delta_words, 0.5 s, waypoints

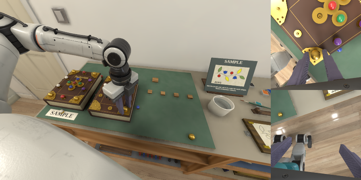R 385 179 -7, 0 100 0, 80 0 -60, 128. L -47 387 262, 0 100 0, 63 0 78, 35. Base. Head 27 46. Camera 474, 0 72 69, 100 0 0

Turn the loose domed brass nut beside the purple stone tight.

R right 0 L right 0 ccw 1 close 35 B500500500
